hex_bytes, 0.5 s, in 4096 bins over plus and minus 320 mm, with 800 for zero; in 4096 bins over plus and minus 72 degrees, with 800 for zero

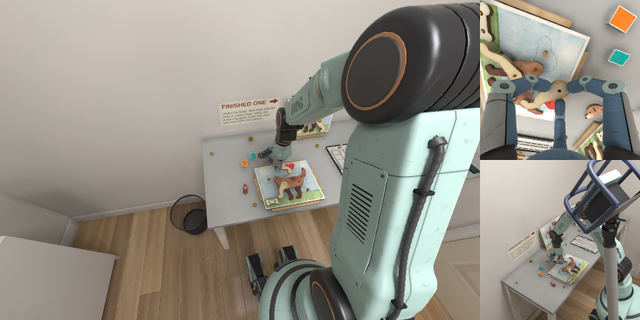R 156 594 403, 0 100 0, 3 0 100, 29, tips 0 -24 133, 18 9 132, -19 11 133. Base. Camera 665, 0 81 58, 100 0 0

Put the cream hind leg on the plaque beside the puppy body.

5AB6B783C8018069BDE6F800800800800800800800800800800800800
